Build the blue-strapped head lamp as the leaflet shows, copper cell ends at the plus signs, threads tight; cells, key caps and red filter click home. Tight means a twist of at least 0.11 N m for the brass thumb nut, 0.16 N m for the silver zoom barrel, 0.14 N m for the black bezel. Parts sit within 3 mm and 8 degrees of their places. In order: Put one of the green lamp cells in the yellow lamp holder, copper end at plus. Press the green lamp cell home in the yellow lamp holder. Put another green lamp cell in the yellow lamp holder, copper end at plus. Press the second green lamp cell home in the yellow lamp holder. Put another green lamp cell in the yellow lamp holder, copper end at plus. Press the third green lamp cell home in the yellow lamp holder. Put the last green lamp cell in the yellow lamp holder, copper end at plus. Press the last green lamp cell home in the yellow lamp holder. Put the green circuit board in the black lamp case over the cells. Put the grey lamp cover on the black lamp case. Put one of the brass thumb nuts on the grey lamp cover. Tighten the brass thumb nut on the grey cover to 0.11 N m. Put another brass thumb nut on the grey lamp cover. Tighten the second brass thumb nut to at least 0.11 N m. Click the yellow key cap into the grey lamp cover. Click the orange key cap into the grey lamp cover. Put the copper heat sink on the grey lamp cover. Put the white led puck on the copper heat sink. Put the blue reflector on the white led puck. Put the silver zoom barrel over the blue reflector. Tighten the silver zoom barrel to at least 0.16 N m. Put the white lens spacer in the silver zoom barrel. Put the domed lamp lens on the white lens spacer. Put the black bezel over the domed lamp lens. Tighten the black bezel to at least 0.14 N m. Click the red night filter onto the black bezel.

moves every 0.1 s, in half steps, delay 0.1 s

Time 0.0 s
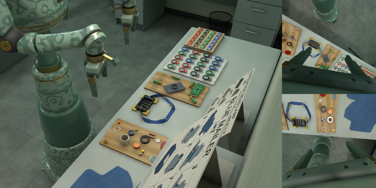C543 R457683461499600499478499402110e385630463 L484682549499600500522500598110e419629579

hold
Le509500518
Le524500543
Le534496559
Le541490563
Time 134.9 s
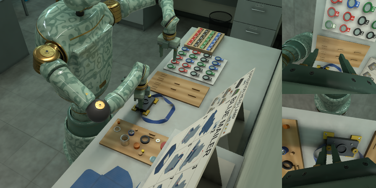C543 R497753501501600499537500593016e456697442 L533726566499600500587501450068e525669638

R500500500500606500500
R500500500500608500500e505484497
R498500499502608501500
R498500499502608501500
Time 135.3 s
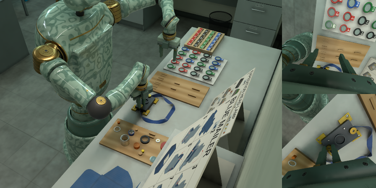C543 R497753501500600499593500537016e457692442 L533726566499600500587501450068e525669638

R500500500500608500500
R499500502500606500500
R500500500500606500500
R500500500500608500500e504484499
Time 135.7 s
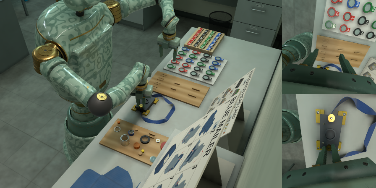C543 R497753502500600500591499458017e459687442 L533726566499600500587501450068e525669638

R500500500500610500500
R500500500500608500500
R500500500500610500500
R500498500500610500500
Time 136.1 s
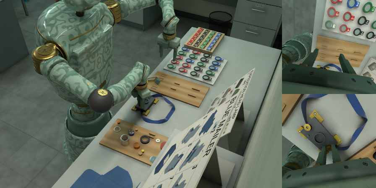C543 R497753502500600499531499405017e460682442 L533726566499600500587501450068e525669638

R500498500502610501500
R498498499502610501500e502484501
R498498499500608500500
R500498500500606500500
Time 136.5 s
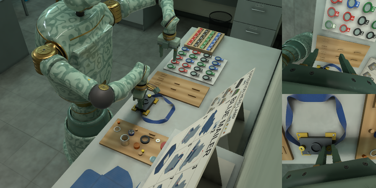C543 R497753501500600500452500412017e461678442 L533726566499600500587501450068e525669638

R500498500500596500500
R499498502500578500500
R499498502500546500500
R499498502501518498500
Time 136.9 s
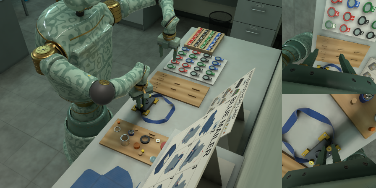C543 R497753501500600500409500459017e462674443 L533726566499600500587501450068e525669638

hold
R500498500500500500500
hold
hold
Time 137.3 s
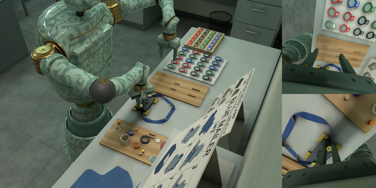C543 R497753501500600500407500462017e462674443 L533726566499600500587501450068e525669638

hold
R499500502500500500510
R499498502500500500507
hold
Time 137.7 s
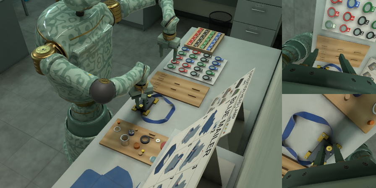C543 R497753502500600500407500462024e462674444 L533726566499600500587501450068e525669638

hold
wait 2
R498492499
R500482494500496500500
R502472467501472498500
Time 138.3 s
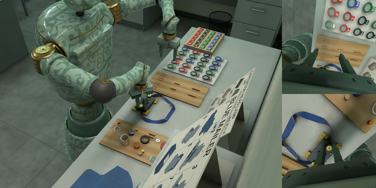C543 R497752501500600500407500462024e462672443 L533726566499600500587501450068e525669638

R501470435500442500500
R502476406500418500500e442512438
R504486388500400500497
R502494379498392499500
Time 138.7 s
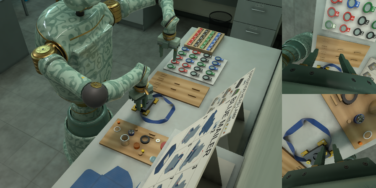C543 R498746485501600500436501423024e450674430 L533726566499600500587501450068e525669638

R504498380498392499500
R504502380498392499500
R504508382498394499500
R504514382498396499500
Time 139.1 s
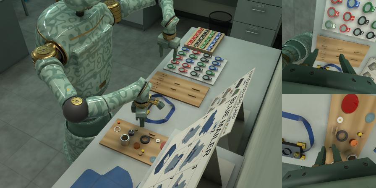C543 R498746459500600500513500401021e436680421 L533726566499600500587501450068e525669638

R503518390498402499500
R503524417498424499500
R502524448498452499500
R501514477498476499500
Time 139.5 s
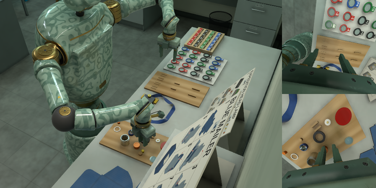C543 R499751438500600501569501428021e430685419 L533726566499600500587501450068e525669638

R500504494
R500500500
hold
hold
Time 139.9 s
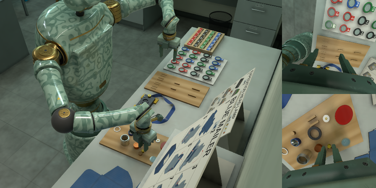C543 R499752436500600500574500433021e430686419 L533726566499600500587501450068e525669638

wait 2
R501512503
R501524503498500499500
R499522502
R499514502
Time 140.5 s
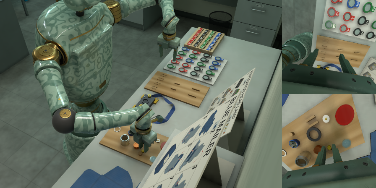C543 R499756436500600499574500433021e430688420 L533726566499600500587501450068e525669638

hold
R500502500
R500500500500500500497
hold
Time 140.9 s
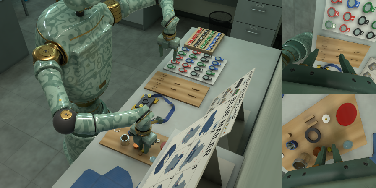C543 R499757436500600499574499433021e430688420 L533726566499600500587501450068e525669638

R498498499500500500497
hold
hold
R499500502500500500496
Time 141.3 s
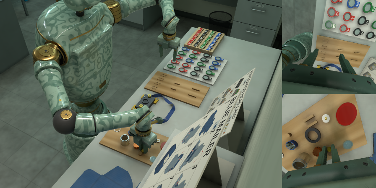C543 R499757436500600499574500433015e430688420 L533726566499600500587501450068e525669638

hold
R500500500500500500494
R500498500500500500494
R500498500500500500494
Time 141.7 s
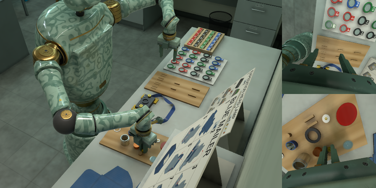C543 R499757436500600499574500433012e430688420 L533726566499600500587501450068e525669638

hold
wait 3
R497486501
R498474506500498500500
R499468529500486500500
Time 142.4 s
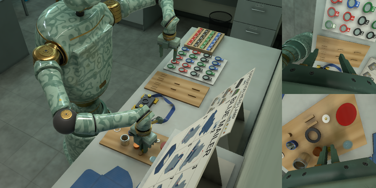C543 R499755436500600499574499433012e430687420 L533726566499600500587501450068e525669638

R501468557500470500500
R501472584500454500500
R500478605500444500500
R501484611500440500500
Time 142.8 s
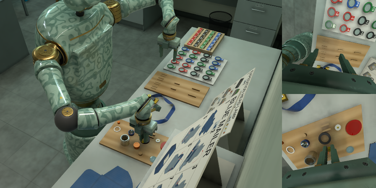C543 R499749451500600499589499455012e435685422 L533726566499600500587501450068e525669638

R500488613499438502500
R500490613501438503500
R500492613502440501500
R500494613500440500500
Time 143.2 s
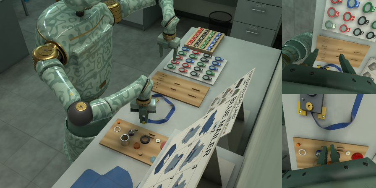C543 R500747476500600499600500500012e448686430 L533726566499600500587501450068e525669638

R500496613500440500500
R502498614502438501500
R502502614503438499500
R501506609501442498500
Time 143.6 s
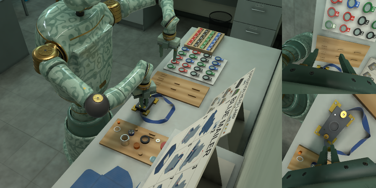C543 R500746501500600499589501546012e461689444 L533726566499600500587501450068e525669638

R500512599501448498500
R499518569500462500500
R500522540500480500500
R499516516503492499500e500524515
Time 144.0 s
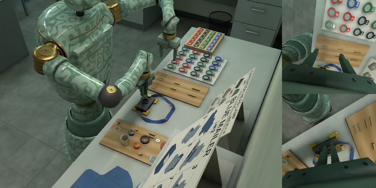C543 R501750519500600498568501573012e467693457 L533726566499600500587501450068e525669638

R499506504
hold
hold
hold
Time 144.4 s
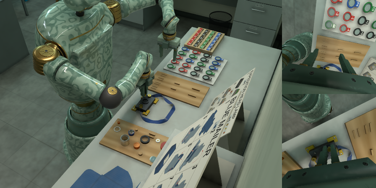C543 R501751520500600499567500574012e467695457 L533726566499600500587501450068e525669638

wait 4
R498500499
R498504499
R498508499
R498510499
R500510500
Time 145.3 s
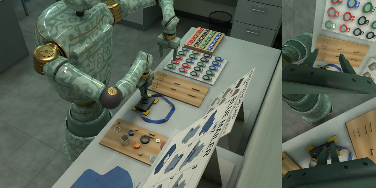C543 R501752520500600499567500574012e466696457 L533726566499600500587501450068e525669638

R500508500
hold
hold
hold
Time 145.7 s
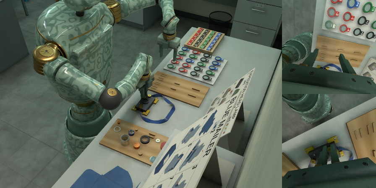C543 R501754520500600499567500574012e466697457 L533726566499600500587501450068e525669638

hold
hold
R498506499
R498512499
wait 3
R498502499
R498496499
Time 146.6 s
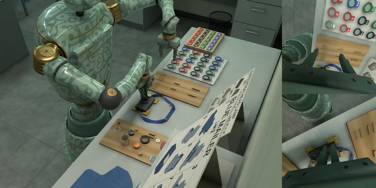C543 R501754520501600499567500574012e466697457 L533726566499600500587501450068e525669638

hold
R500496500
hold
hold
hold
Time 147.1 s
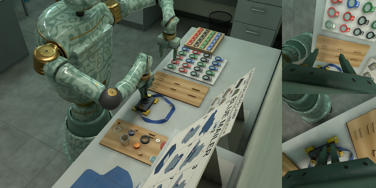C543 R501754520500600500567500574012e466696457 L533726566499600500587501450068e525669638

hold
R499500502
R499502502
R498500499500500500510
R498500499500500500506
hold
